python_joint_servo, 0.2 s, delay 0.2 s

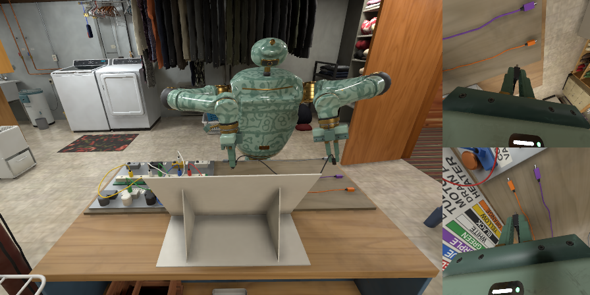R joints 115 46 -96 101 129 -101 8, 543 -209 152, 8 9 -99, -97 23 -6, 12. L joints 121 33 -105 106 117 -104 75, 548 165 153, 28 18 -94, 46 84 29, 12. Torso joints 228. Base. Camera 1212 -262 537, -90 2 -43, 3 100 -3
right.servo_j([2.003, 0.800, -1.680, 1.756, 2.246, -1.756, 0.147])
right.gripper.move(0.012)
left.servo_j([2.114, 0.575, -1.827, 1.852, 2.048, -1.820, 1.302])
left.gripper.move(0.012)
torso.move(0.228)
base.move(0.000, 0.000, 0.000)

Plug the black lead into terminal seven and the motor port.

right.servo_j([1.869, 1.017, -1.481, 1.849, 2.285, -1.440, -0.043])
right.gripper.move(0.000)
left.servo_j([2.164, 0.675, -1.790, 2.137, 1.754, -1.633, 1.874])
left.gripper.move(0.000)
